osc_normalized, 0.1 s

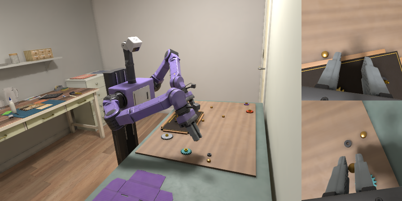R 682 -311 897, 49 -3 -87, -6 -100 0, 16. L 542 -21 895, 57 -12 -81, -20 -98 0, 38. Base. Camera 1012 -1064 1356, -58 76 -31, 81 57 -11

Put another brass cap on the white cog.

[-0.068, 0.132, -0.002, 0.000, 0.000, 0.000, 1.00, 0.093, 0.104, 0.000, -0.001, -0.007, -0.001, 0.20, 0.000, 0.000, 0.000]
